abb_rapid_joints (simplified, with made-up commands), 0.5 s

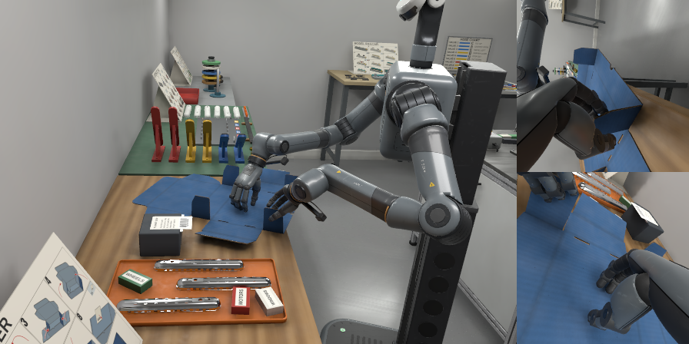R joints 31 25 -50 94 49 -58 -16, 525 34 19, 0 0 -100, 36 93 0, 37, tips 17 21 124, 26 73 125, 6 75 125, -15 75 121. L joints -25 48 -19 138 48 -41 -76, 404 169 69, 65 -2 -76, 3 100 0, 24, tips 17 -27 123, 25 -67 125, 6 -67 124, -14 -68 121. Torso joints 703. Base. Camera 173 1364 693, 22 -90 -37, -97 -26 5
T_ROB_R: MoveAbsJ [31.1,24.6,-50.4,93.8,48.6,-57.6,-15.5], v10, fine, tool0;
T_ROB_R: g_MoveTo 36.6;
T_ROB_R: Set_thumb [17.0,20.8,123.6];
T_ROB_R: Set_index [25.9,73.1,124.7];
T_ROB_R: Set_middle [5.6,74.6,124.7];
T_ROB_R: Set_ring [-15.1,74.7,121.4];
T_ROB_L: MoveAbsJ [-24.9,47.9,-19.3,138.2,48.4,-41.5,-75.6], v10, fine, tool0;
T_ROB_L: g_MoveTo 24.1;
T_ROB_L: Set_thumb [17.0,-26.6,123.3];
T_ROB_L: Set_index [25.3,-67.3,125.0];
T_ROB_L: Set_middle [5.6,-67.2,124.3];
T_ROB_L: Set_ring [-14.4,-67.6,120.7];
Set_torso [702.7];
Set_base [0.0,0.0,0.0];

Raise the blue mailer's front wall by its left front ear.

T_ROB_R: MoveAbsJ [30.7,24.3,-50.9,92.4,48.4,-56.7,-16.1], v20, fine, tool0;
T_ROB_R: g_MoveTo 47.5;
T_ROB_R: Set_thumb [16.9,15.2,124.6];
T_ROB_R: Set_index [26.8,81.2,125.6];
T_ROB_R: Set_middle [5.6,75.0,125.3];
T_ROB_R: Set_ring [-15.5,74.8,121.3];
T_ROB_L: MoveAbsJ [-24.5,48.0,-19.3,137.9,48.7,-41.6,-75.5], v10, fine, tool0;
T_ROB_L: g_MoveTo 11.7;
T_ROB_L: Set_thumb [17.0,-32.7,123.3];
T_ROB_L: Set_index [24.6,-59.4,124.6];
T_ROB_L: Set_middle [5.6,-60.3,124.4];
T_ROB_L: Set_ring [-14.3,-61.7,120.7];
